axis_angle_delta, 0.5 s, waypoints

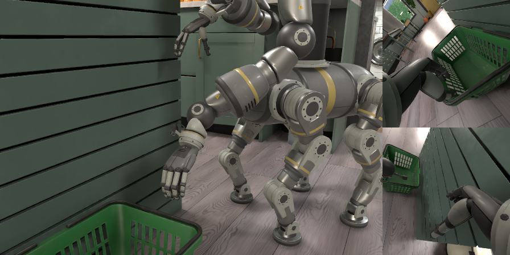R 431 -14 626, 0 0 -100, 100 0 0, 81, tips 13 -10 103, 18 89 104, 3 90 105, -11 90 102, -24 88 86. L 599 281 313, 5 4 -100, -79 -61 -6, 31, tips 13 -16 104, 18 -60 105, 3 -59 105, -11 -61 102, -23 -59 92. Camera 835 998 677, -35 -90 -26, -93 36 0

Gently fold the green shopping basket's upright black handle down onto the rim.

right position: 0.0 0.0 0.0
left position: 1.1 0.6 5.0; rotation: 0.43 -0.73 -0.53 0.8; gripper: 7.2; thumb: 0.0 2.2 0.0; index: 0.0 -2.2 0.0; middle: 0.0 -2.4 0.0; ring: 0.0 -2.3 0.0; little: 0.0 -2.3 -0.4
